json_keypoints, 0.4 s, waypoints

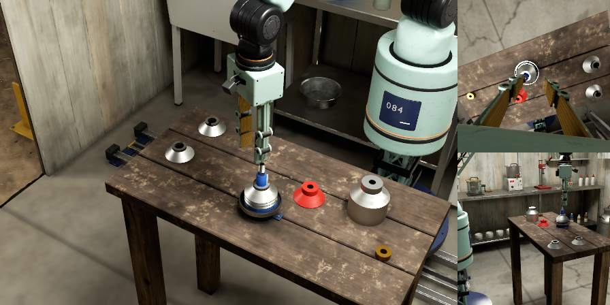R 783 -176 198, 0 0 -100, -46 -89 0, 59. Camera 1777 396 1124, -65 -42 -64, -54 84 0
{"arm": {"points": [782.5, -176.5, 317.6, 800.8, -141.2, 197.6, 764.7, -211.6, 197.5]}}

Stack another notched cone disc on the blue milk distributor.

{"arm": {"points": [753.3, -310.8, 277.8, 760.4, -272.1, 157.7, 746.0, -349.8, 157.8]}}
